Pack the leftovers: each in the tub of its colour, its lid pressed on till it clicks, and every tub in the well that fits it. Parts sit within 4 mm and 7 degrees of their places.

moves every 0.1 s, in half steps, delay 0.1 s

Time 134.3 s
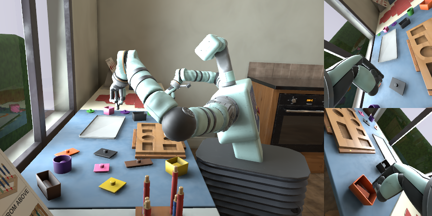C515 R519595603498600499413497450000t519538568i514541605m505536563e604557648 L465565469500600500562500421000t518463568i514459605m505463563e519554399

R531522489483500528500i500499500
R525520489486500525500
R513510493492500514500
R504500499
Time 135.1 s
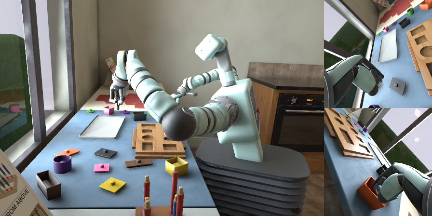C515 R524600600478597487416475452000t518538567i514540605m505537562e618545644 L465565469500600500562500421000t518463568i514459605m505463563e519554399

hold
R504496501
hold
hold
R506508503
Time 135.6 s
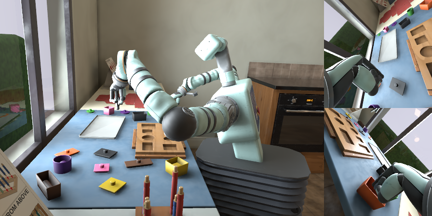C515 R524600600478597487416475452000t518538567i514540605m505537562e618544643 L466565469500600500562500421000t518463568i514459605m505463563e519554399

R507518501
R506522500
R504522501
R504520501
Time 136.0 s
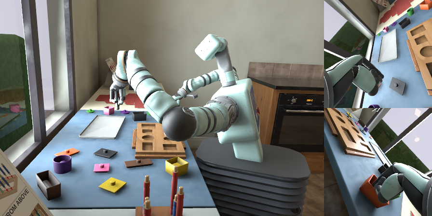C515 R524604601478597487416475452000t518538567i514540605m505537562e618547644 L466565469500600500562500421000t518463568i514459605m505463563e519554399

R503516500
R501508501497506508500
R503502503493510518500
R504502501493510521500
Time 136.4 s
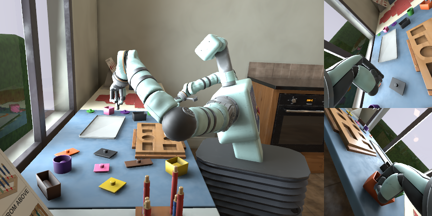C515 R524608601475596487416472454000t518538567i514540605m505537562e618549645 L466565469500600500562500421000t518463568i514459605m505463563e519554399

R503502497494508520500
R503502494492508520500
R506502497492510523500
R507500501493512524500
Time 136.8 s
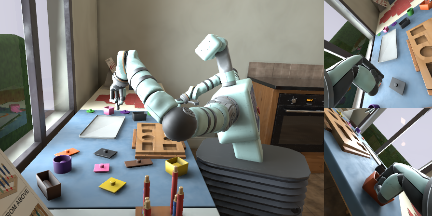C515 R523608600460590483419457461000t518537567i514540605m505537562e622551644 L466565469500600500562500421000t518463568i514459605m505463563e519554399

R507500501493512521500
R503500500497508514500
R503498500500502506500
R503486503503496489500
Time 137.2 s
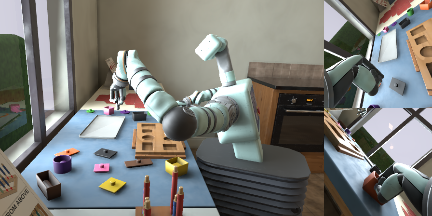C515 R524608600446583483423444469000t518537567i514541605m505537562e632573643 L466564469500600500562500421000t518463568i514459605m505463563e519554399

R504470507510494473500
R501460507514492466500
R492460506513492465500
R482460504511490466500
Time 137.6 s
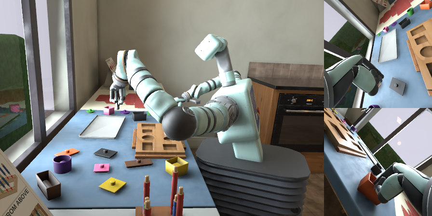C515 R524603602461591487416459463000t518537567i514540605m505537562e625549643 L465565469500600500562500421000t518463568i514459605m505463563e519554399

R479458507511490466500
R477460508516490462500
R477466506517488460500e421432472
R487478501510492476500
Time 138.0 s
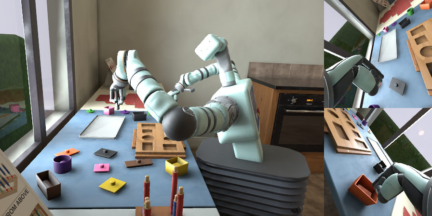C515 R520596604489599496412488453000t518537567i514540605m505537562e612534640 L466565469500600500562500422000t518463568i514459605m505463563e519554399

R499492499
hold
R504498501500502500500
hold
